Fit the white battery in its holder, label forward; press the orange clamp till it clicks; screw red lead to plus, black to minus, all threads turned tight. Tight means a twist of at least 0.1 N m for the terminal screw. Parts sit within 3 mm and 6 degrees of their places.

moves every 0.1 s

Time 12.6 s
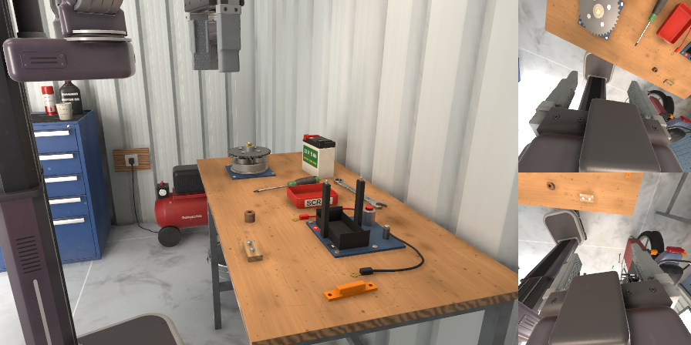C518 R485504392500600500550500413094e448397425 L473509534500600500550500413094e422404534

R499499500 L499499501
R499502500 L499502501
R498508501e500509500 L498509500e500509500
R498515501e499517501 L498516500e499517500
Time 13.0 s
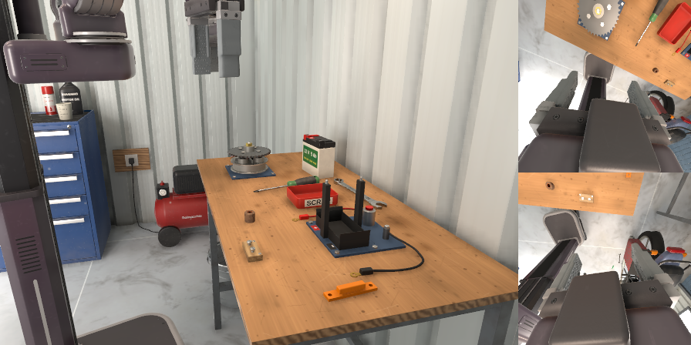C518 R484507392500600500550500413094e448398424 L472512534500600500550500413094e423405534

R498517501e499520501 L498518500e498520500
R499513500e500515500 L499513501e499515500
hold
hold
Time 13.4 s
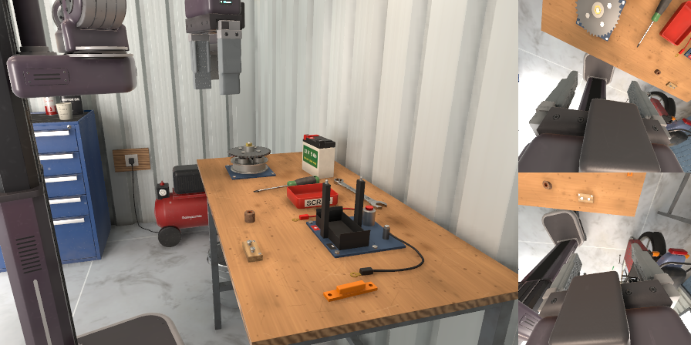C518 R485511392500600500550500413094e448405425 L473516534500600500550500413094e422411534

hold
hold
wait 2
B502494497
B506485492
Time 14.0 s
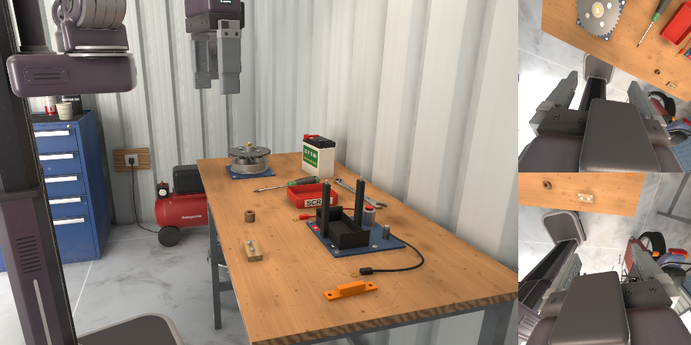C518 R484511392500600500550500413094e448405424 L473516534500600500549500413094e423411534

B511474487
B515465483
B519456478
B521448474
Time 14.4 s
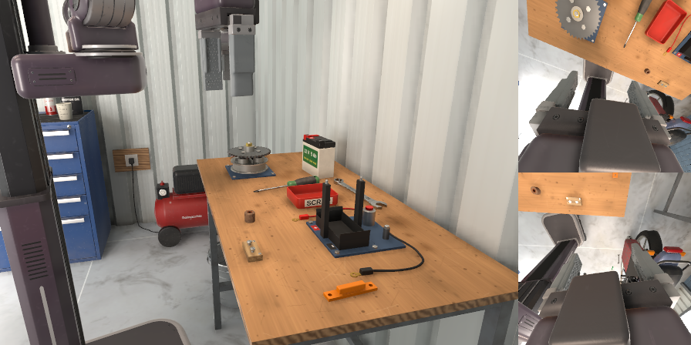C518 R491511378500600500546499411094e457405412 L486516521500600500545500411094e437411523

B523442472
B524438470
B526436468
B526436468
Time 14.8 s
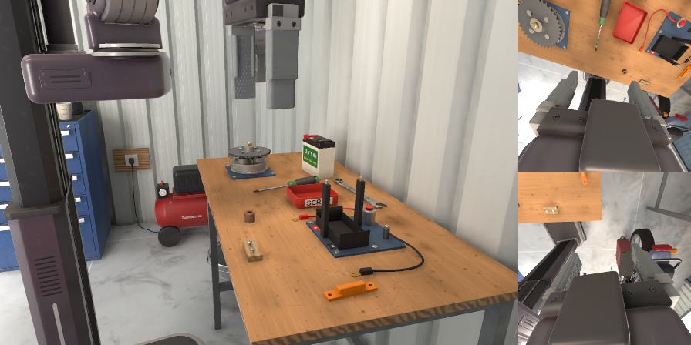C518 R503511351500600500538500407094e471405388 L510516494500600500537500407094e460411500

B525437469
B524440470
B522444472
B520450475
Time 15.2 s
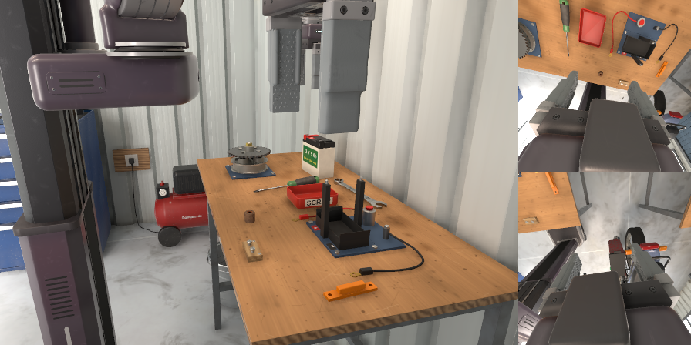C518 R512512324500600500529500404094e483404364 L532516465500600500529500404094e482411476

B517458479
B513468484
B509478489
B505487494
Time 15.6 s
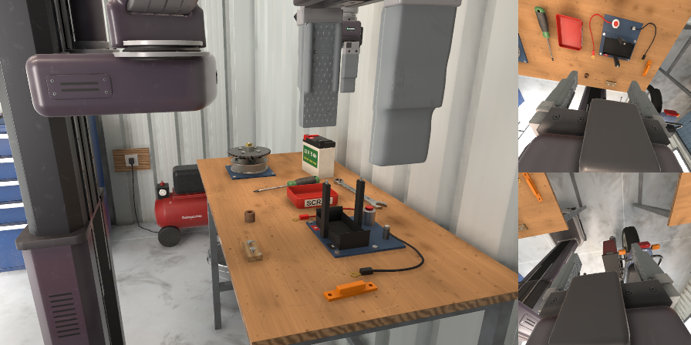C518 R516512308500600500525500403094e489404350 L543516448500600501524501403094e494411462

hold
hold
hold
hold
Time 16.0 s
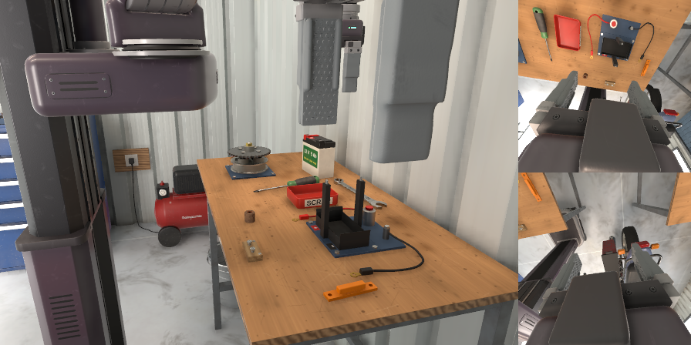C518 R516511307500600500524500403094e489404348 L543516447500600500524500403094e495411461

hold
R503505511 L501504511500494500500
R506509526 L502510527500487500500
R510514544 L503516544500480500500
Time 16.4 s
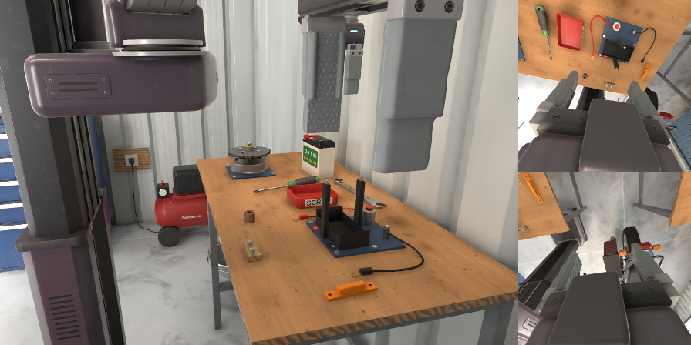C518 R517514311500600500524500403094e490404350 L544518451500600500532500405094e496412463

R514518556 L504521555500475500497
R516522561 L506523560500471499500
R516523561 L506524561500470499500
R516524561 L506524561501470500500
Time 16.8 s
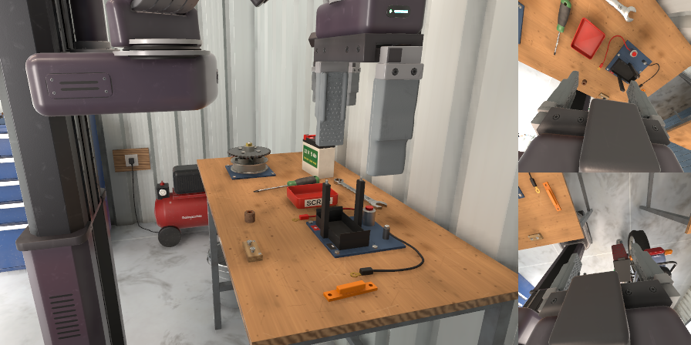C518 R523521332500600499524499403094e497405358 L546526472500600499562500421091e502417475

R515524561 L506524561501470500497
R515523560 L506523562501470500500
R514521558 L506524563501470499500
R511517547 L506524563501470499500
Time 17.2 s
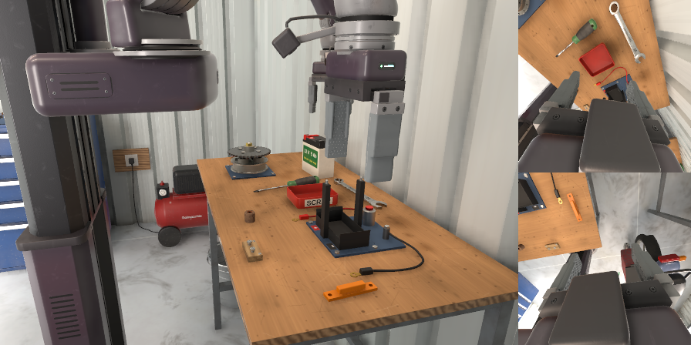C518 R531532359499600499524499403094e508410368 L549538500500600499591500459088e508426490

R508512533 L506524562501470500500
R503506518 L506524562501470500500
L506524561502470499497
L506523560502471499500
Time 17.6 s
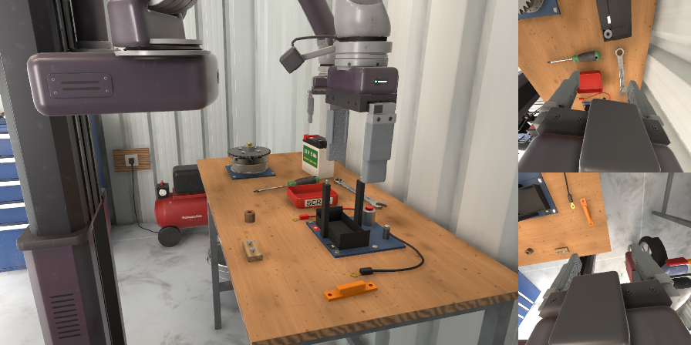C518 R533536368500600500524500403094e512412373 L552548526499600499600501501088e510439506

L506521556501472500500
R500500500 L505517546501478499500
L503512533501484499500
L502506517
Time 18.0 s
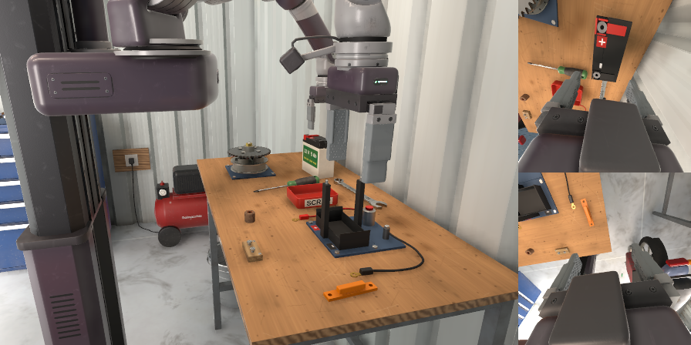C518 R533536369500600500524500403094e512412373 L554556545500600499594501533085e510454517

L501501505501497500500
hold
hold
hold
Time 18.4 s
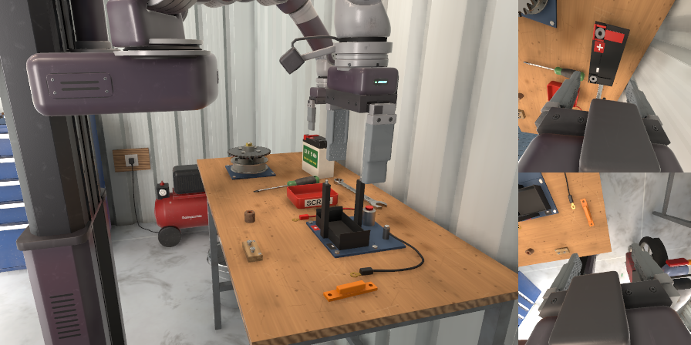C518 R533536368500600500524500403094e512412373 L554557546499600500593501535085e510455517

hold
hold
hold
R499499499 L499498499
hold
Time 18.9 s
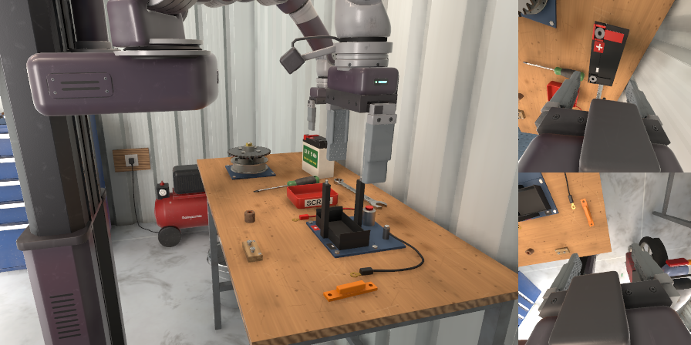C518 R533536368500600500524500403094e512412373 L555557546499600500594501535085e510455517

R499498499 L498498499
hold
hold
L499499500
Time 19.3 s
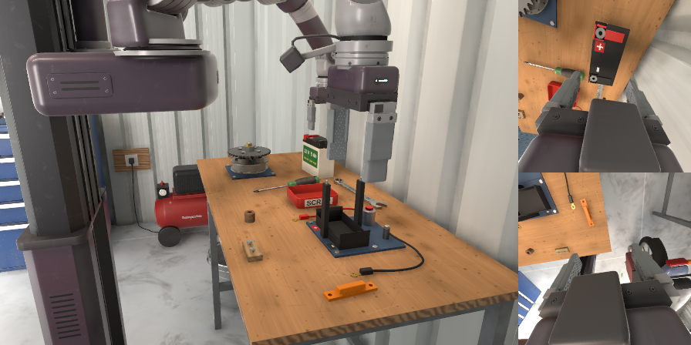C518 R533535368500600500524500403094e512412372 L554556546500600500594501535085e510454517

L498506499
L497518498500501499500
L496530497
L497536498
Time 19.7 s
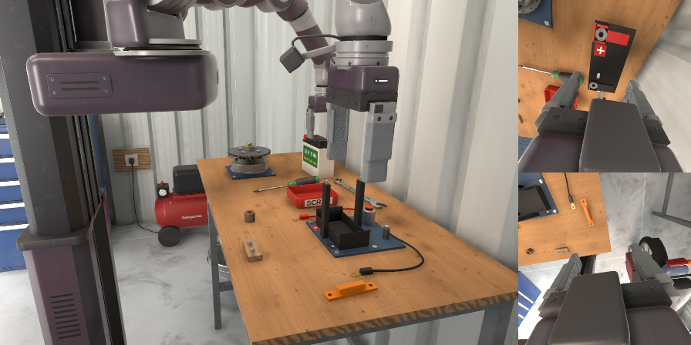C518 R533535368500600500524500403094e512412372 L554565546500600500594500535085e510459518

L498537499501501500500
L499536499
L499533499
R498500499 L499529499
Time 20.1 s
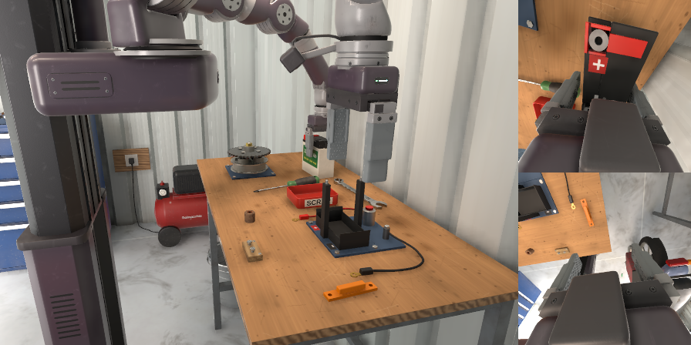C518 R533536368500600500524500403094e512412372 L553580546500600500594500534085e511473518

L499520500
L499509500
hold
hold
L499499499500500500494
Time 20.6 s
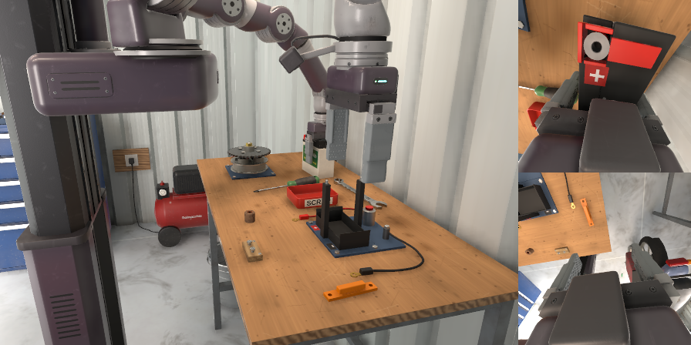C518 R533536368500600500524500403094e512412372 L553584546500600501594500534085e511479518

hold
hold
hold
L499498500500500500495
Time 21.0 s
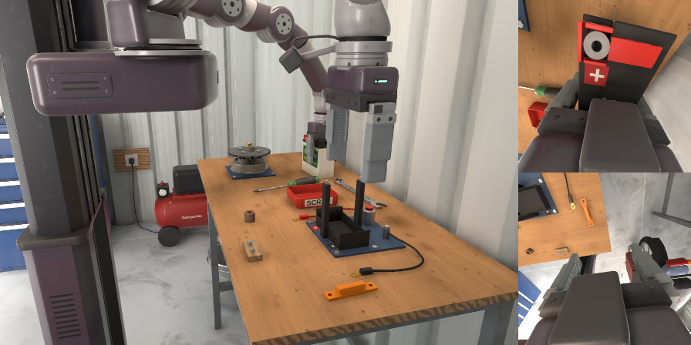C518 R533536368500600500524500403094e512412372 L553584546500600500594500534079e511479518

hold
L499499500
hold
hold
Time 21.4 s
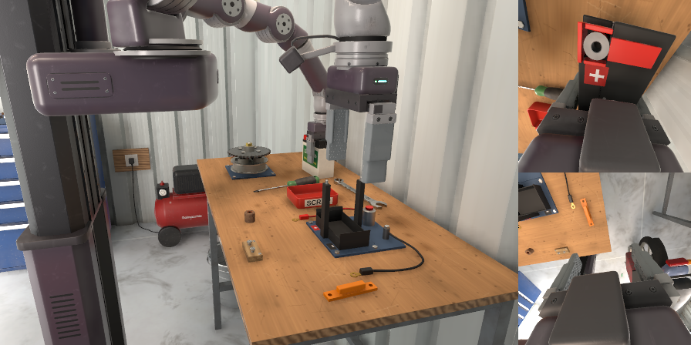C518 R533536368500600500524500403094e512412372 L553584546500600500594500534074e511479518

hold
L499499500500500499494
L500500500500500499460
L500500500500500500460
L499500499500500500490
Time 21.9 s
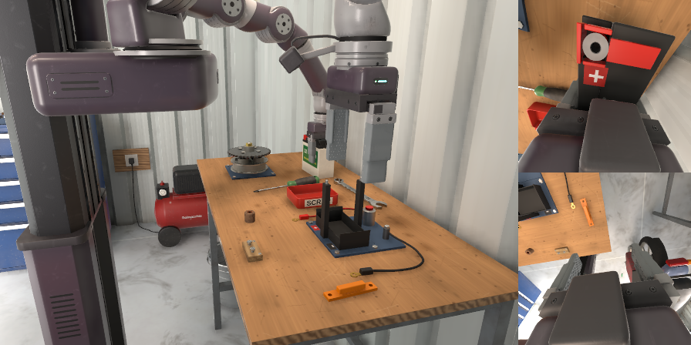C518 R533536368500600500524500403094e512412372 L553584546500600500594500534064e511479518

L499500500500500500490
L499500500500500500490
hold
hold
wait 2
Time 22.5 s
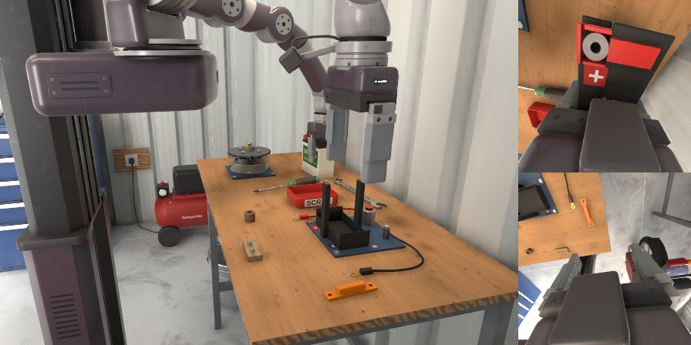C518 R533536368500600500524500403094e512412372 L553584546500600500594500534065e511479518

L500498500
L500495499
L500491499
L500486500
L500478500
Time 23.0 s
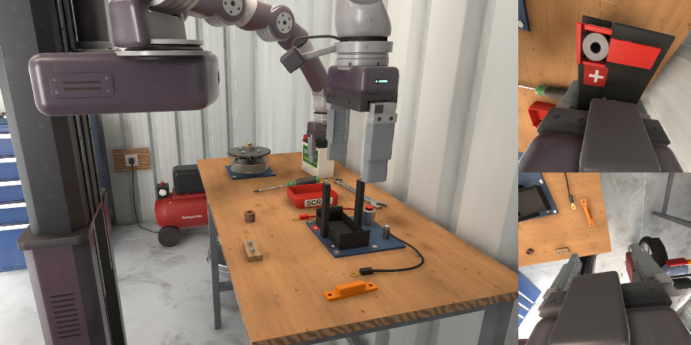C518 R533536369500600500524500403094e512412372 L553584545500600499594500534065e511478518

L500467501
L499449500
L499439498
L501433494
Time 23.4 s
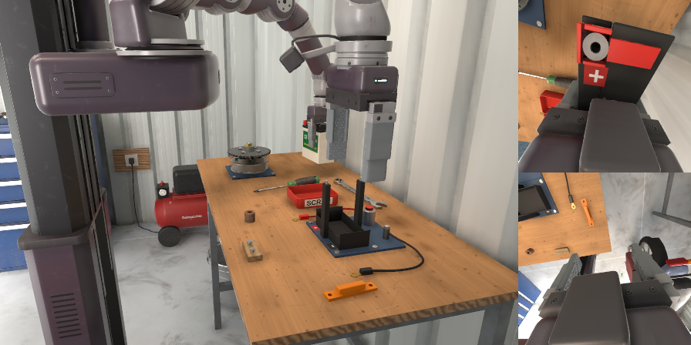C518 R533536369500600500524500403094e512412372 L553571546501600499594500534065e510462518

L500436487
L499442473
L497453458
L497469446501502501500
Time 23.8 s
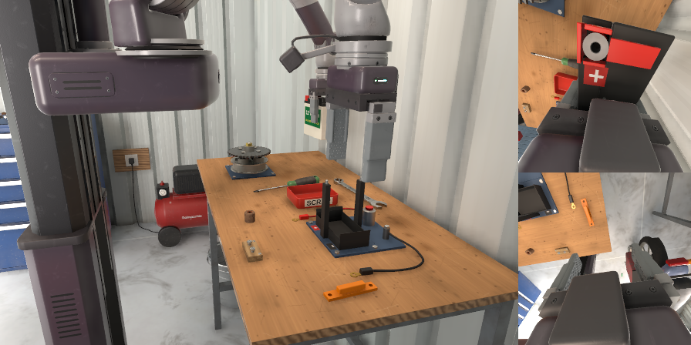C518 R533536369500600500524500403094e512412372 L553548536501600499594499534065e508442511

L497481440
L496489437501502501500
L496491437501502500500
L496492438501503500500
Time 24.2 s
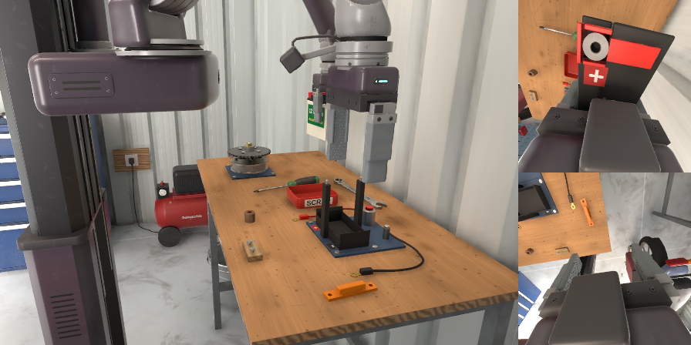C518 R533536368500600500524500403094e512412372 L552545511501600499595500532065e509433497

L496492438
L496491438501502501500
L496492438
L496492438502502500500
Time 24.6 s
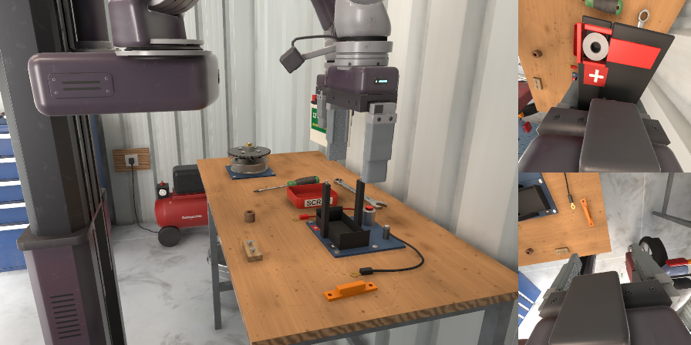C518 R533536368500600500524500403094e512412372 L551544485500600499596500529065e510430481

L496492438502502500500
L497492439501503500500
L496493439
L496493439501502500500
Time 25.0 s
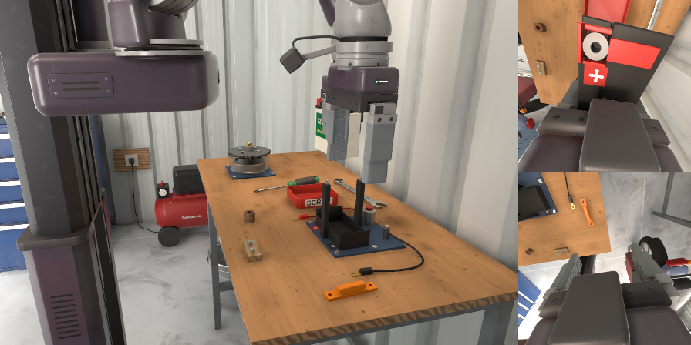C518 R533536368500600500524500403094e512412372 L550543460500600499596500527065e510429466

L496493439501502500500
L496493443501502500500
L497492449501502500500
L497492462
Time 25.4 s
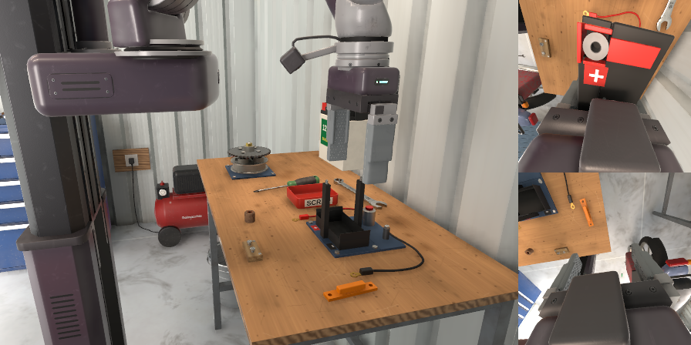C518 R533536368500600500524500403094e512412372 L549543436500600499597500525065e508431451

L498493474
L498494488
hold
hold
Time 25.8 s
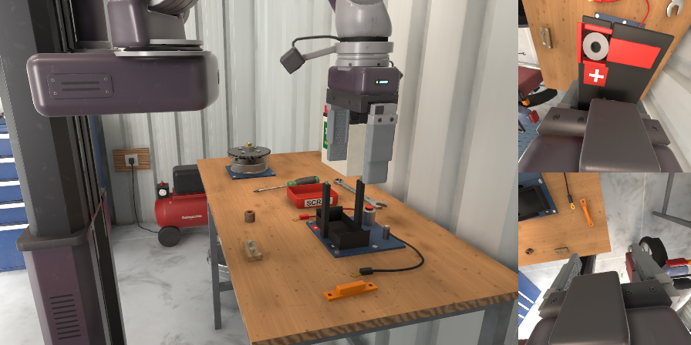C518 R533536368500600500524500403094e512412373 L549543429500600499597500524065e507432448

hold
L498493500
L498493500502501500500
hold
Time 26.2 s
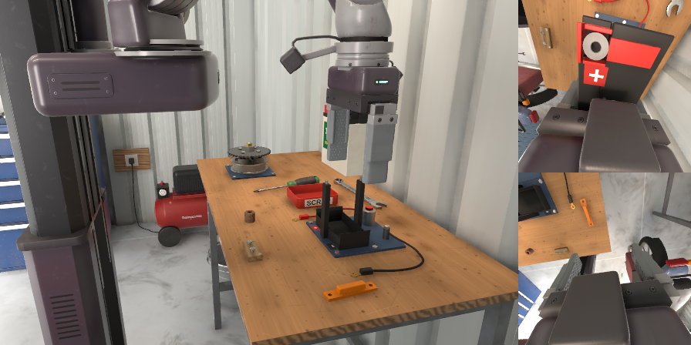C518 R533536368500600500524500403094e512412372 L549543429500600499597500524065e507432447

L499493501502500500500
hold
hold
L498493501502500501500
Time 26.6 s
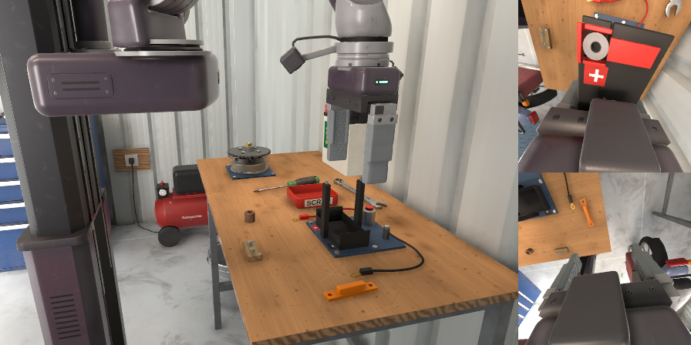C518 R533536368500600500524500403094e512412372 L549543429500600500597500524065e507432447

hold
L498499499
L498509497503500501500
L498518496
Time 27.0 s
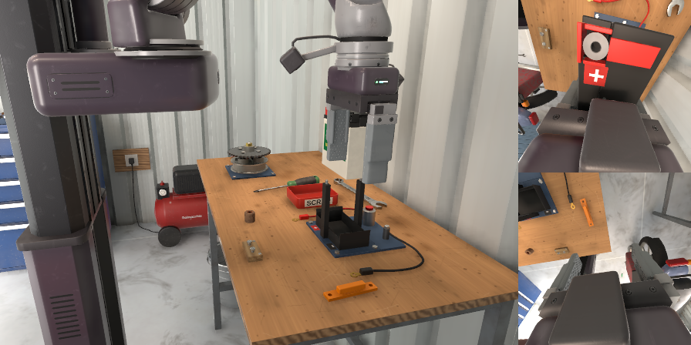C518 R533536368500600500524500403094e512412372 L549546428499600501597501524065e508435446

Re500501500 L499522498e512521493
L498524501e511521496
L497526502e510524496
L497526502e509526496
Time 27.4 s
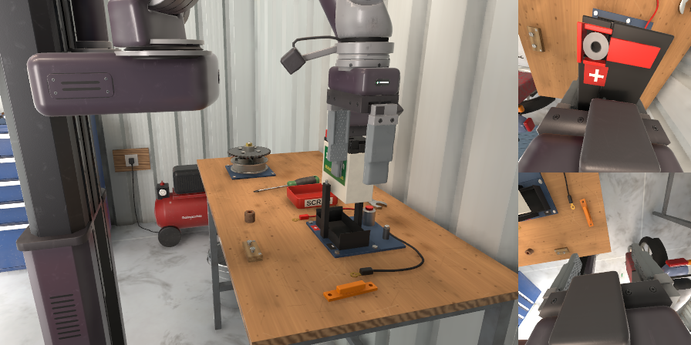C518 R533536368500600500524500403094e511412373 L549559427499600501597501524065e512445444

R498498501e504500499 L497524502e507525497
Re505500499 L497520503e506523498
L498516503e505518500
L498509503e504512500
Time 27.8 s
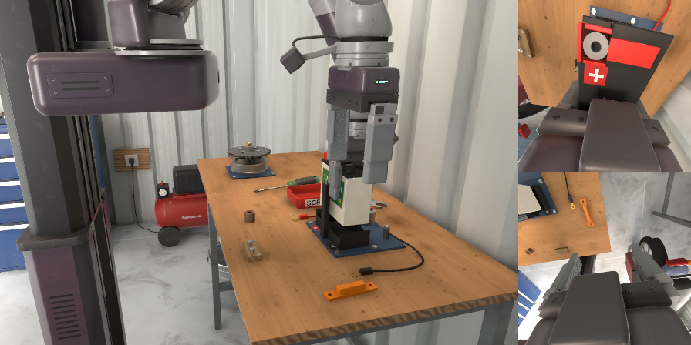C518 R533536368500600500524500403094e512412372 L549570428499600501597501524065e514454443

Le503505499
hold
hold
hold
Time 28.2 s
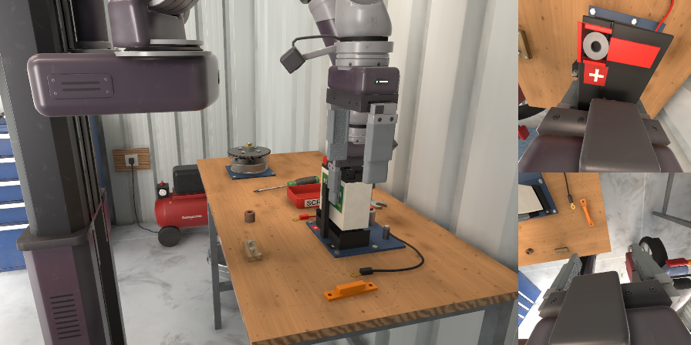C518 R533536368500600500524500403094e512412372 L549572428499600501597501524065e515456443

hold
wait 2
L497493502
L497493503
hold
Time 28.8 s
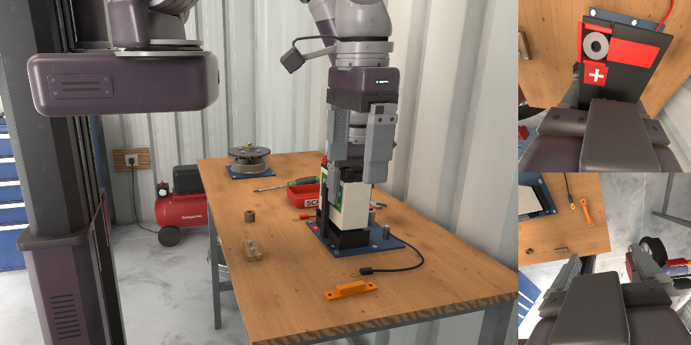C518 R533536368500600500524500403094e512412372 L549572429499600501597501524065e515456443

hold
hold
L498499502
L497506503
L496510503
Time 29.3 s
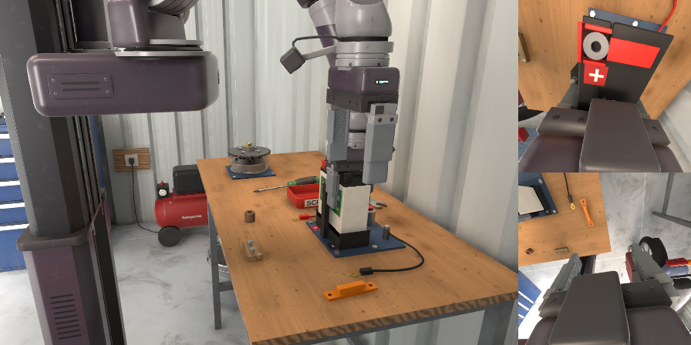C518 R533536368500600500524500403094e512412372 L548575429499600502597500524065e515458443

L498509501
L498509502
L498506501
L498502501
